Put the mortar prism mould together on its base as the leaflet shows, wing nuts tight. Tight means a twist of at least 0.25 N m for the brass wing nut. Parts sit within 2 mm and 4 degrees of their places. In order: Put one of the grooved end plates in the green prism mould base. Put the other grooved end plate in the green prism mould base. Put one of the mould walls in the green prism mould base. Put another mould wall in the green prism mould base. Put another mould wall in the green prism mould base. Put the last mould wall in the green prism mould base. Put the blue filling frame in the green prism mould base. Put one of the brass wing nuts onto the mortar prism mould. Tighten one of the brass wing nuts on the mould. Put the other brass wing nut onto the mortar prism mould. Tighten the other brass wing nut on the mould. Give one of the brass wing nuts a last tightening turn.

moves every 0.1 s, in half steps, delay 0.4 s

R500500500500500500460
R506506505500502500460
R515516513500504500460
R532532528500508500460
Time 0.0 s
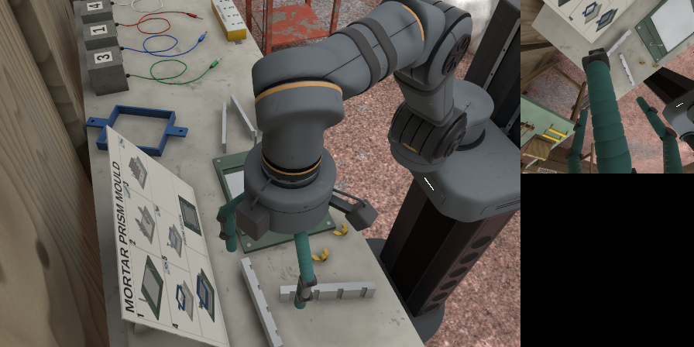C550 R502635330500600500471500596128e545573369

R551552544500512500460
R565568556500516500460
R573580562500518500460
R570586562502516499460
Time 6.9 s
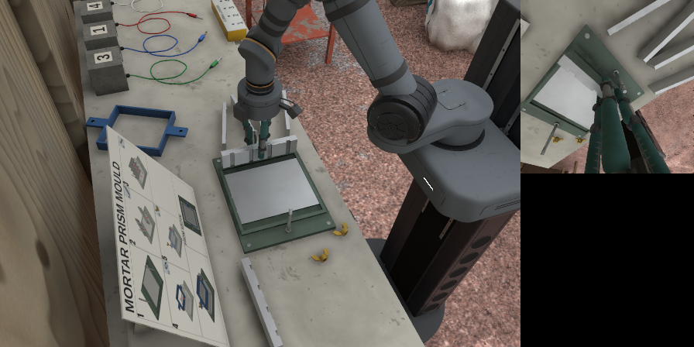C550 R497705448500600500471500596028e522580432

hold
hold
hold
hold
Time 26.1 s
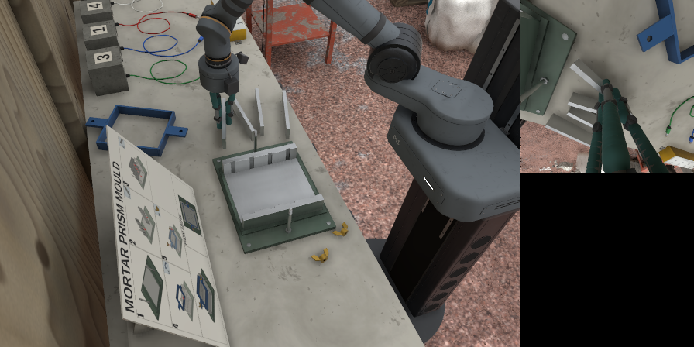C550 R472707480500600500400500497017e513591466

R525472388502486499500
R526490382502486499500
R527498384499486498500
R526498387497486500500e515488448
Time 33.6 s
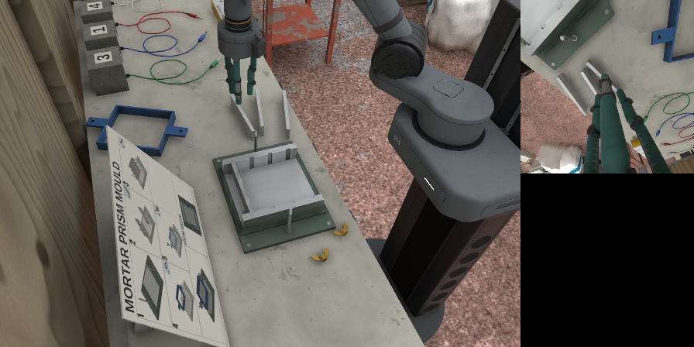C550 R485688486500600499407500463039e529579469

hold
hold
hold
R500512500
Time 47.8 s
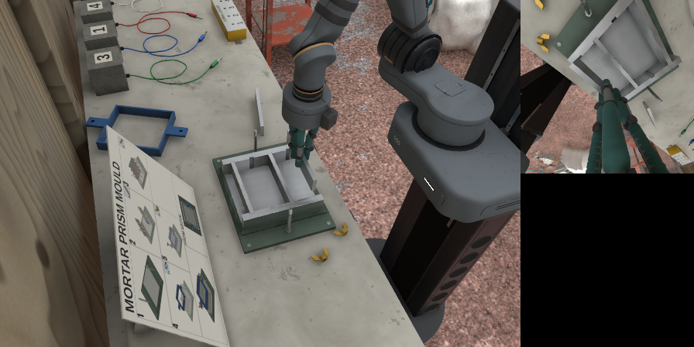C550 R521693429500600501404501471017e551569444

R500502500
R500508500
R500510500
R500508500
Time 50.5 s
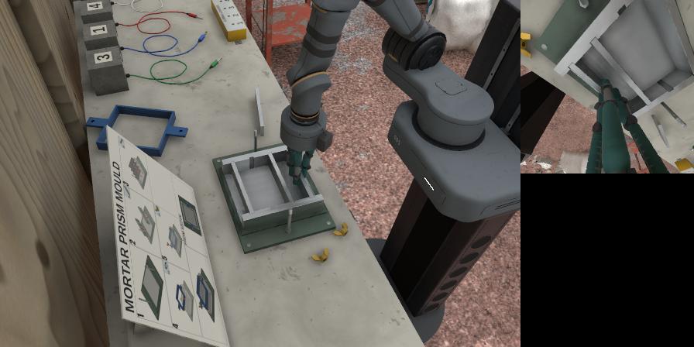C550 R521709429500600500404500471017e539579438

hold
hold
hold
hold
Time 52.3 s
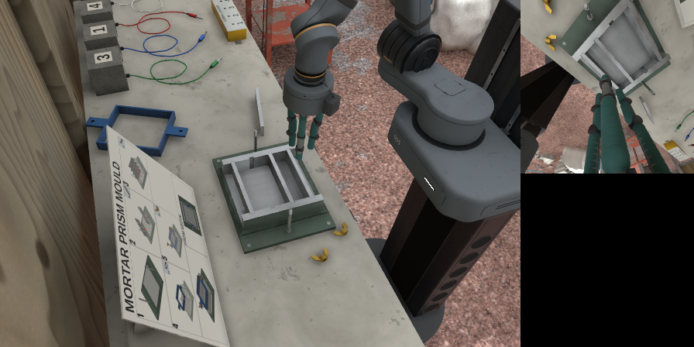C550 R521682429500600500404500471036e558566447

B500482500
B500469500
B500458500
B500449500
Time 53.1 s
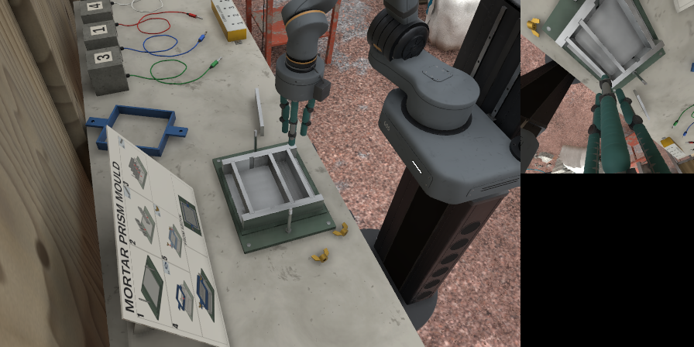C550 R516682446500600500404500471035e552566464

B500440500
B500446501
B500454500
B500464500
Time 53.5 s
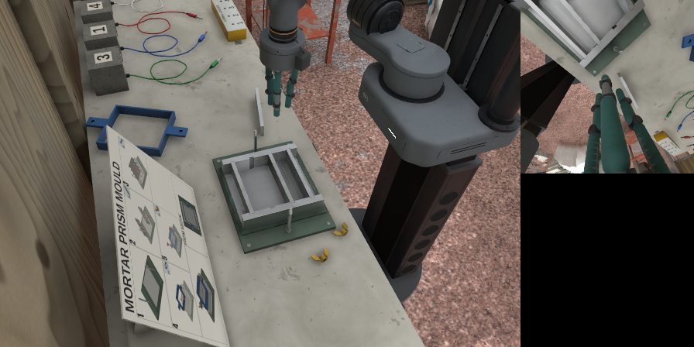C550 R508682469500600500404500471036e546566484

B500475500
B500487500
hold
hold
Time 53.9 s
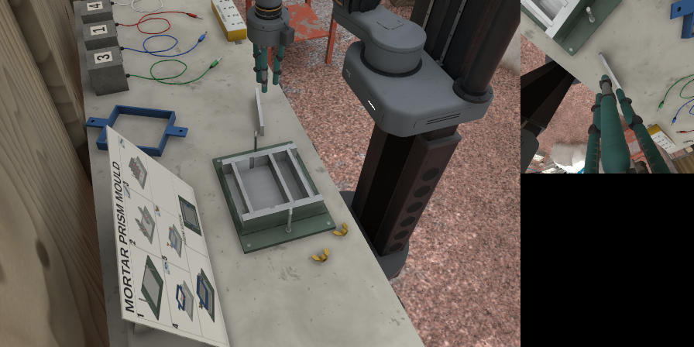C550 R501682491500600500404500471035e539566507

hold
hold
hold
hold
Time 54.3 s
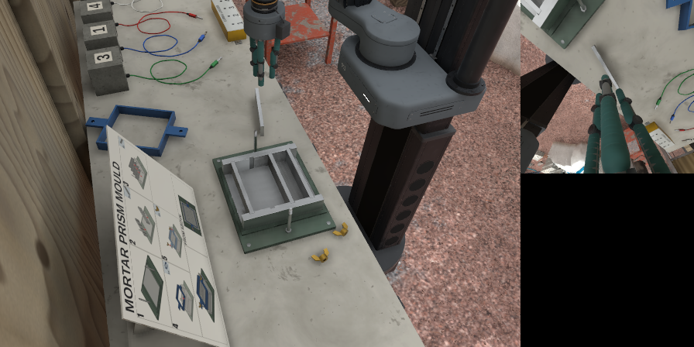C550 R500682496500600500404500471035e537566513

hold
R497504502500508500504
R492512503500516500500
R489530506500526500500
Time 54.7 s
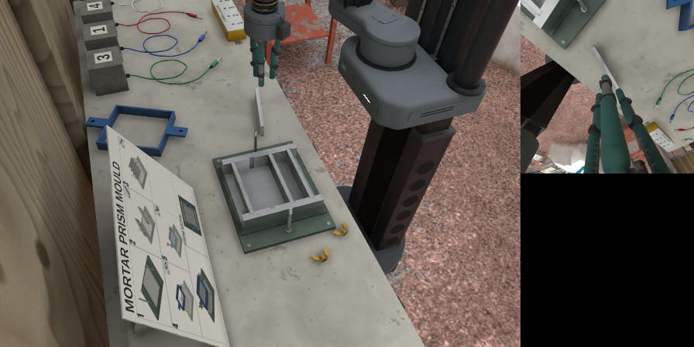C550 R500682495500600500404500471036e537566513

R486548505500530500500
R491562504500522500500
R497564502
R500550500500502503500
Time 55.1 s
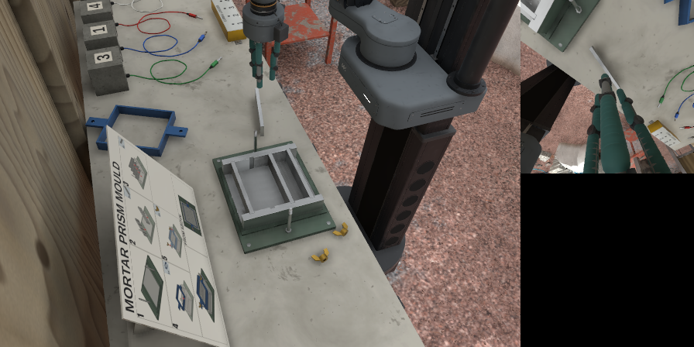C550 R499684496500600500402500479039e535566513

R500532500
R500514500
R500504500
hold
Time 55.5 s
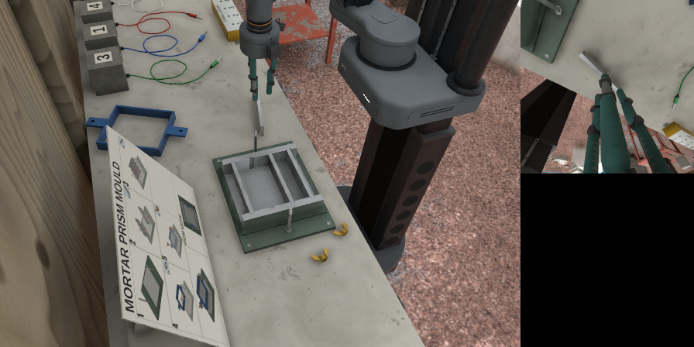C550 R497699497500600500400500492039e523573508

hold
R497512500
R496528498
R496542498
R496546498
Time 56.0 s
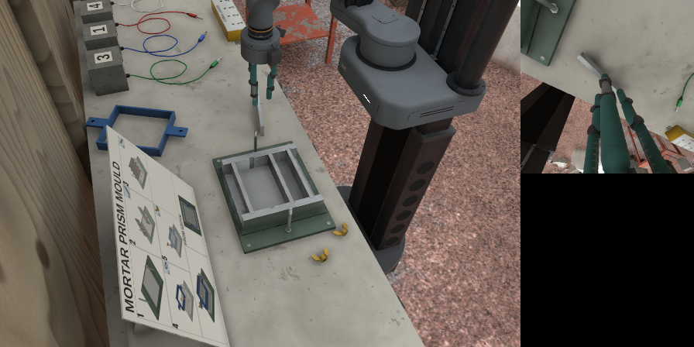C550 R498701497500600500400500492040e522574507

R499542498
R500532500500500500500
R500516500
R500504500
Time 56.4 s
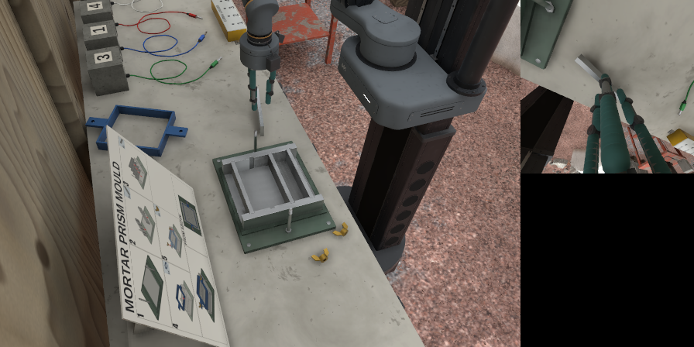C550 R497707496500600500400500492040e516579504

R500500500
R500500500500500500469
hold
hold
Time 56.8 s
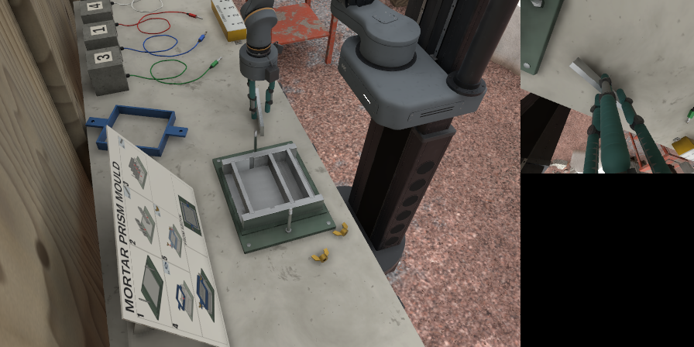C550 R497713496500600500400500492040e513582503

hold
hold
hold
hold
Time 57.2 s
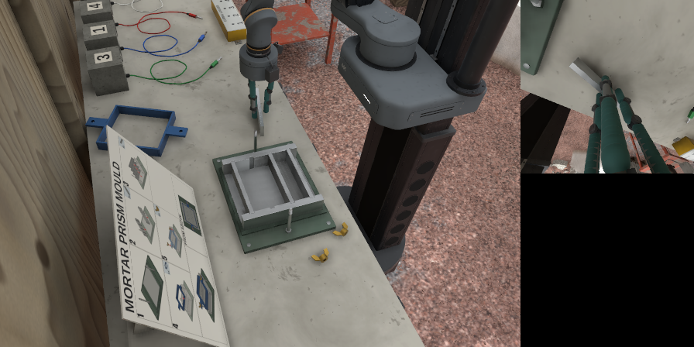C550 R497713496500600500400500492028e513583503

hold
hold
hold
R500484500
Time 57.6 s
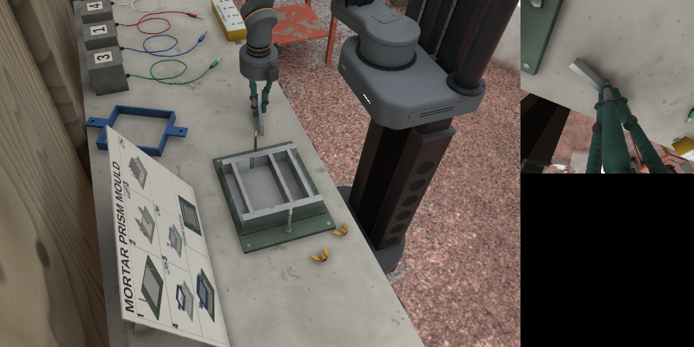C550 R497713496500600500400500492018e513583503

R500464500
R500430500
R502400499
R502384483500498500500
R501390462
R499426423500494500500
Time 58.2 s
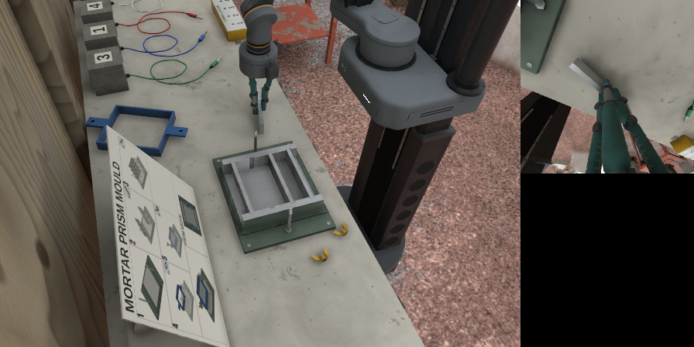C550 R497710496500600500400500492017e515580504

R500462389500490500500
R501486373502490499500
R500496369499490498500e475514428
R503498369497488500500e477522427
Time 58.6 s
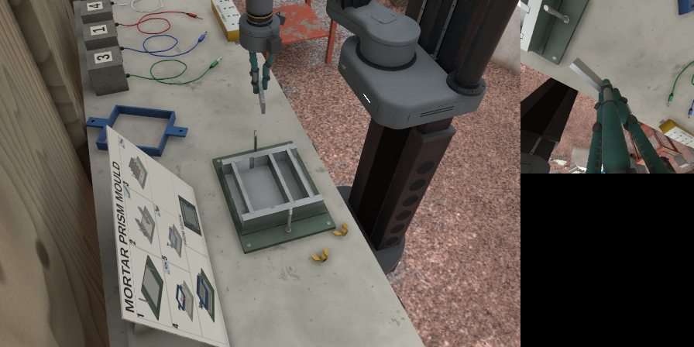C550 R497685491500600500400500491017e531566508

R503496372497488500500
R503496372497490500500
R501500370497490500500
R501504376498490501500
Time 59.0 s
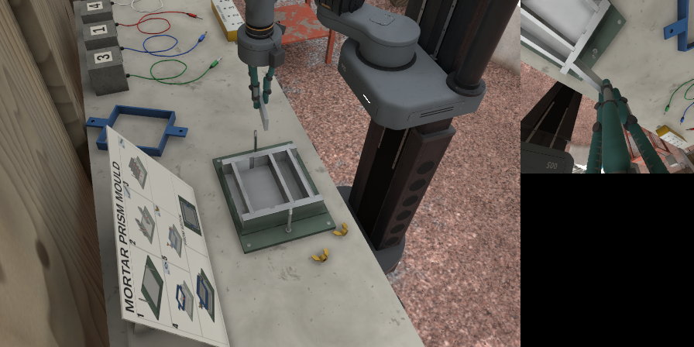C550 R496683467500600501401501484017e528568496

R502510390498490501500
R501536429
R500562467
R500560493
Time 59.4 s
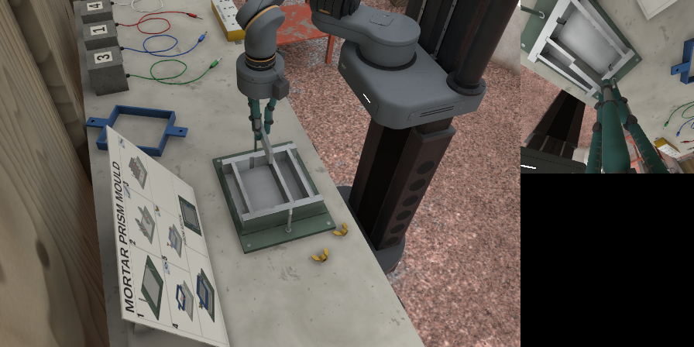C550 R497683439501600501403501476017e523573477

R500540503
R500516503498500501500
hold
hold
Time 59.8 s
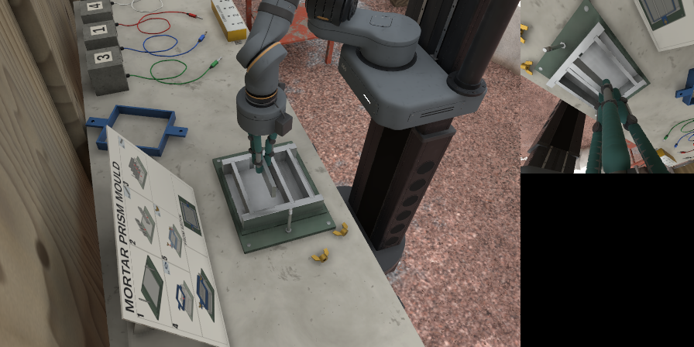C550 R497691422501600501404501471017e519580462

hold
R500500500
R500504500500498500500
R499506498
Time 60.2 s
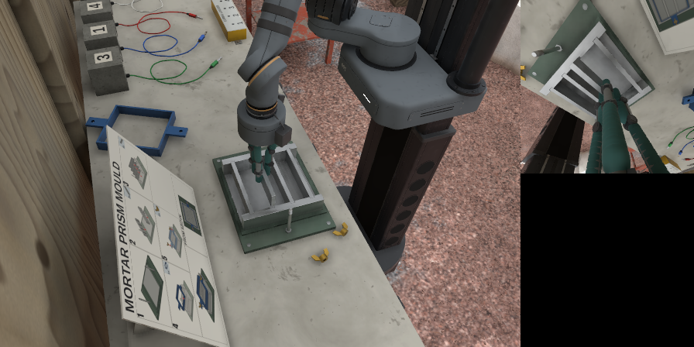C550 R497697422500600500404500471017e518583460

R500506500
R500504500
R501504502
hold
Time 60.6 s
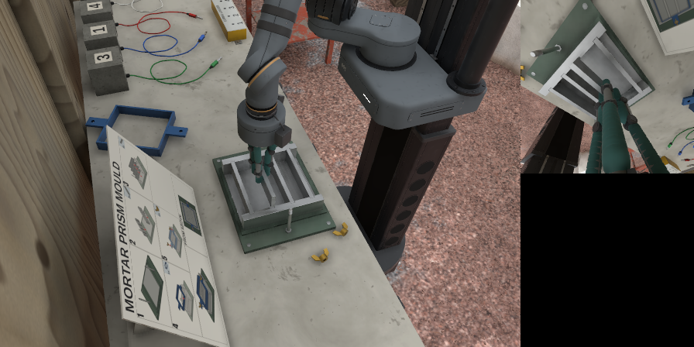C550 R497698422500600500404500470017e518583460

hold
hold
hold
hold
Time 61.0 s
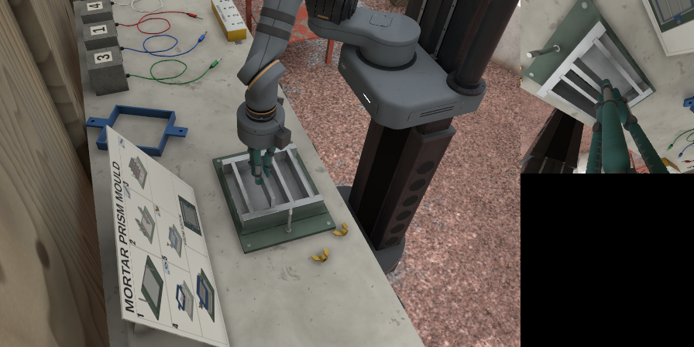C550 R497699422500600500404500471017e517584459

hold
R500506500
R500516500
R500524500
R502526499
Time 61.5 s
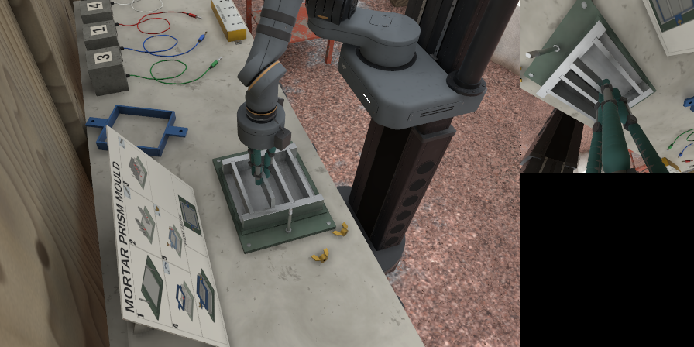C550 R497699422500600500404500471017e517584459

R502524499
R502520499
R500514500
R500508500
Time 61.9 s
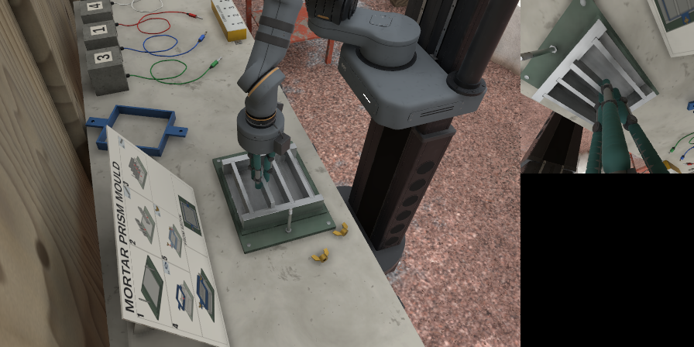C550 R497705422500600500404500471017e516587457

R500502500
hold
hold
R500498500
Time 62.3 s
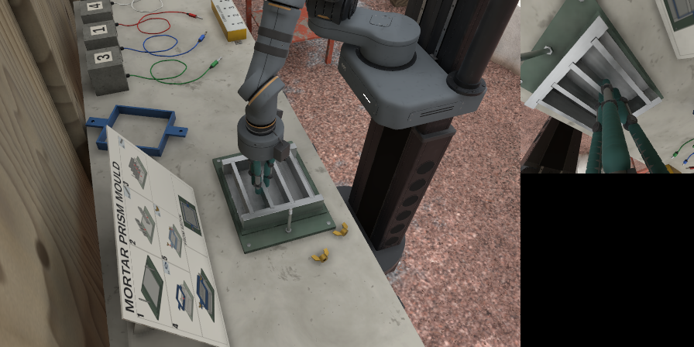C550 R497709422500600500404500470017e515589455

hold
hold
hold
R500500500500500500518
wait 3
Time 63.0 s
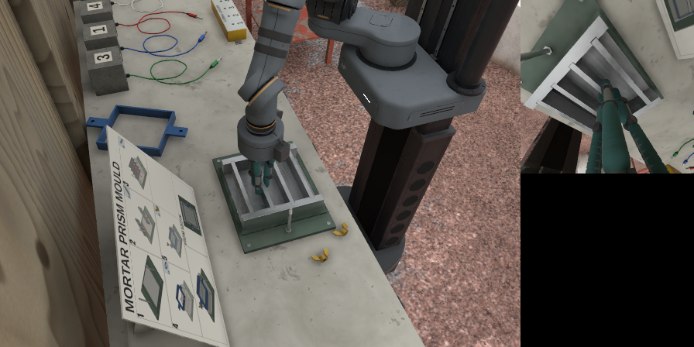C550 R497709422500600500404500470017e515589455

hold
hold
hold
hold
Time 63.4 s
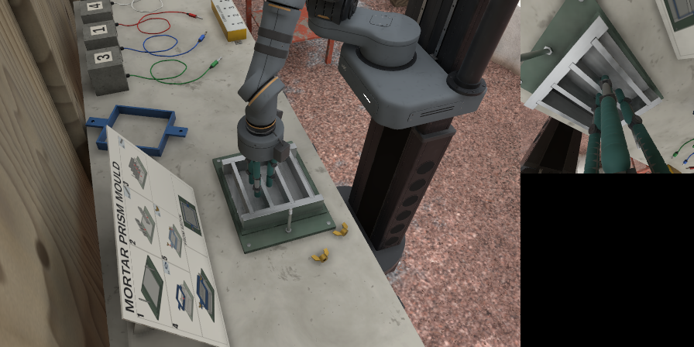C550 R497709422500600500404500470035e515589455

R500488500
R502472499
R502442499
R495418504500504500500
R475412524500518500500
R452424546502534499503
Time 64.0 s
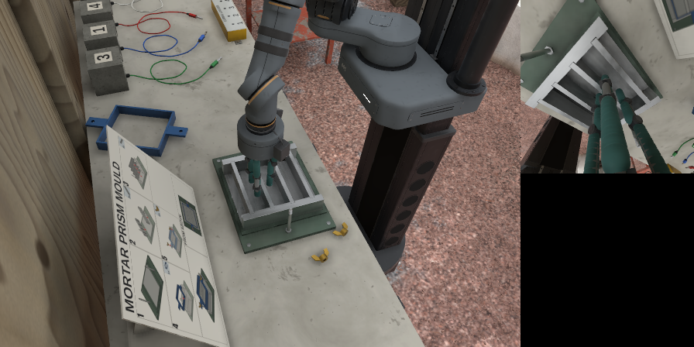C550 R497707422500600500404500471035e515589455

R427454566502550499500
R413482577500560500500
R409498582500562500500
R410500584502562499500
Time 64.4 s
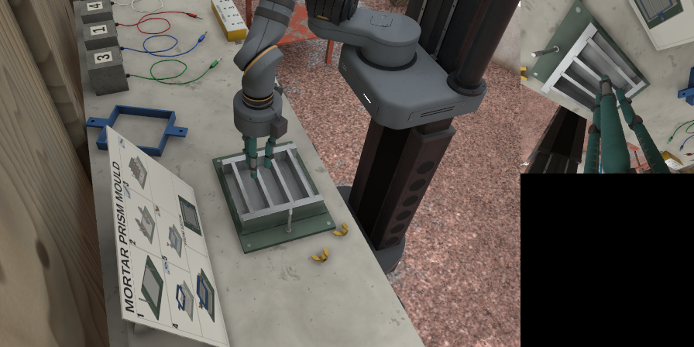C550 R493690425500600500402500479036e518580463

R410500584500564500500
R411500581501564502500
R411500581501562502500
R410500579501562502500
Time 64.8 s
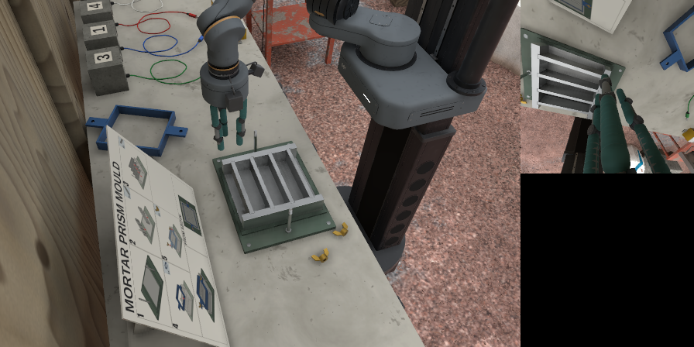C550 R475686442501600500403501522038e511578474

R411502581501562502500
R411502581501562502500e452534539
R410500579501562502500
R409500582501562502500
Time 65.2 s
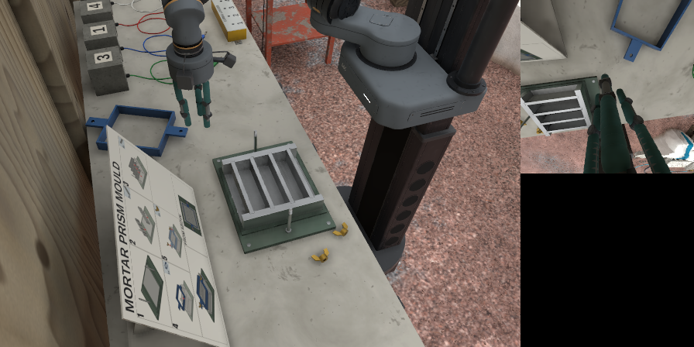C550 R456686460501600500424501565038e501581483

R410500579501562502500
R411504578501560502500
R419512572502556503500
R429524562502548503500
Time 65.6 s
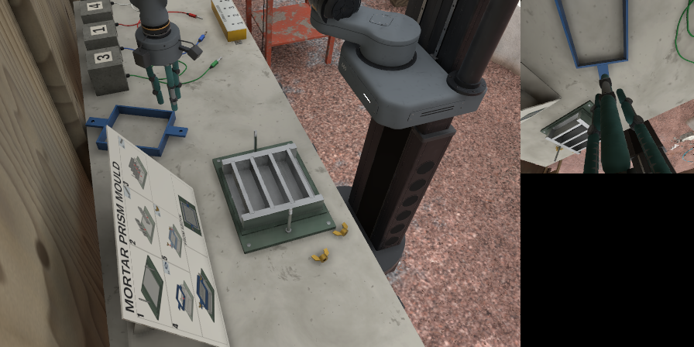C550 R437686478501600500462501593038e490588491

R454546538501530502500
R476566518501514502500
R490558503
R496538498
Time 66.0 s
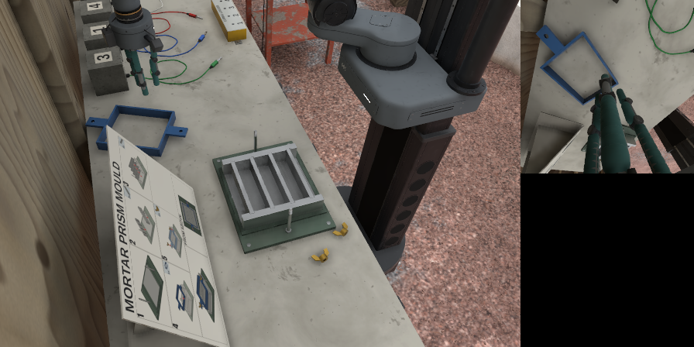C550 R419688494501600500506500600039e478600497

R499518498
hold
hold
hold
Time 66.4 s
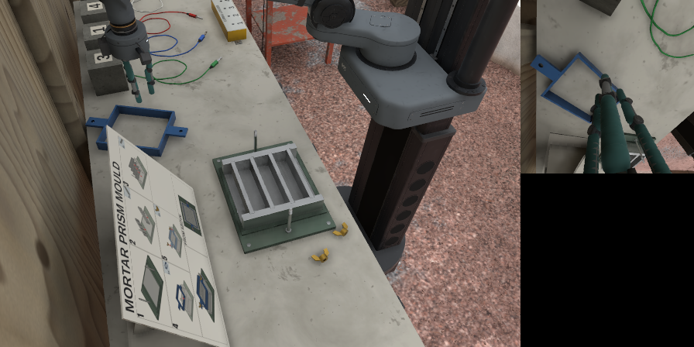C550 R415700498501600500516500599038e471613499

R500516497
R500534497498500501500
R499548498
R498554501
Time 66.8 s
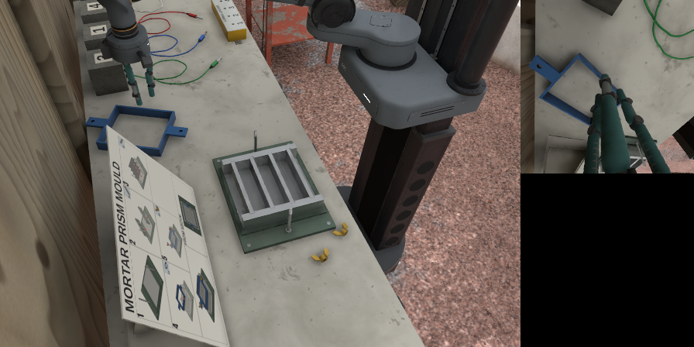C550 R415701498501600500516500599039e471613499

R499548498
R499538498
R499520498
hold
